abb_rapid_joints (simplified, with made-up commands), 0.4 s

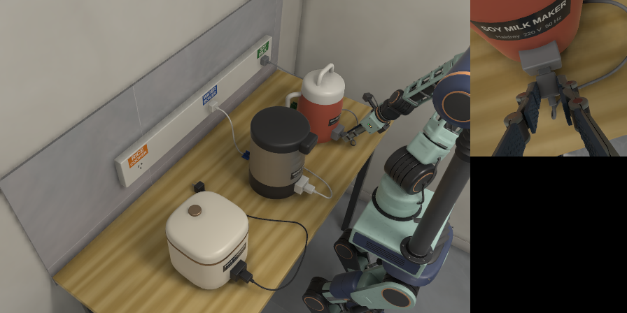R joints 117 32 57 143 4 2 -67, 300 -280 59, 51 -6 -86, -9 -100 1, 26. Torso joints 316. Base. Camera -57 1006 1273, 39 -57 -73, -82 -57 1
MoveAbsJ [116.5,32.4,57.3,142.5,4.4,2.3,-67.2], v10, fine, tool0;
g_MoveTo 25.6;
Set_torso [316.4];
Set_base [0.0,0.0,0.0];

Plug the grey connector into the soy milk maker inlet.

MoveAbsJ [113.6,33.6,56.6,140.9,4.8,2.0,-66.4], v40, fine, tool0;
g_MoveTo 0.0;
